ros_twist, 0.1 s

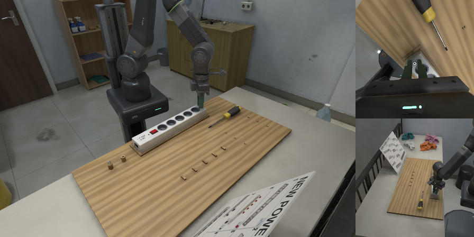R 382 175 74, 0 0 -100, 91 -41 0, 14. Base. Camera 1012 -306 556, -71 41 -58, 52 86 -3

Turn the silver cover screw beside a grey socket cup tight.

twist: {linear: {x: 0.000, y: 0.000, z: 0.000}, angular: {x: 0.00, y: 0.01, z: 2.23}}
gripper: {position: 0.014}
cmd_vel: {linear: {x: 0.000, y: 0.000}, angular: {z: 0.00}}
